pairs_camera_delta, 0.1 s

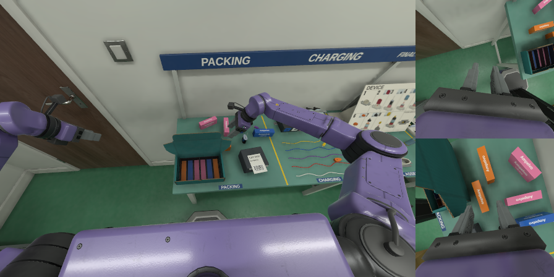R 118 -40 709, -43 46 78, 9 -84 54, 52. L -442 -11 531, 15 16 98, 93 31 -19, 30. Base. Camera 741, 0 -55 -84

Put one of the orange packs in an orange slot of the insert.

R: position x=-2 y=+42 z=+47 rotation rx=+0.0 ry=-3.8 rz=-6.8 | L: position x=+0 y=+0 z=+0 | base forward=+0 left=+0 turn_left=+0.0
